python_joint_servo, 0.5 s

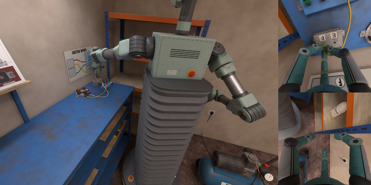R joints -51 22 20 131 -148 58 -157, 200 -317 838, 55 25 -80, 64 -74 21, 59, tips 0 -38 146, 32 19 147, -32 19 147. L joints 59 47 -47 42 95 -105 17, 546 551 935, 0 0 -100, -100 8 0, 4, tips 0 9 147, 11 -7 146, -7 -5 146. Torso joints 491. Base. Camera -654 284 1427, 87 -12 -48, -9 -99 9
right.servo_j([-0.896, 0.387, 0.344, 2.283, -2.580, 1.021, -2.748])
right.gripper.move(0.059)
right.move_thumb(0.000, -0.038, 0.146)
right.move_index(0.032, 0.019, 0.147)
right.move_middle(-0.032, 0.019, 0.147)
left.servo_j([1.037, 0.816, -0.818, 0.731, 1.662, -1.840, 0.293])
left.gripper.move(0.004)
left.move_thumb(0.000, 0.009, 0.147)
left.move_index(0.011, -0.007, 0.146)
left.move_middle(-0.007, -0.005, 0.146)
torso.move(0.491)
base.move(0.000, 0.000, 0.000)

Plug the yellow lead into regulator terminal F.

right.servo_j([-0.898, 0.386, 0.345, 2.284, -2.578, 1.018, -2.750])
right.gripper.move(0.060)
right.move_thumb(0.000, -0.038, 0.147)
right.move_middle(-0.033, 0.019, 0.147)
left.servo_j([1.044, 0.819, -0.818, 0.744, 1.675, -1.866, 0.312])
left.gripper.move(0.001)
left.move_thumb(0.000, 0.007, 0.146)
left.move_index(0.010, -0.006, 0.145)
left.move_middle(-0.005, -0.004, 0.146)
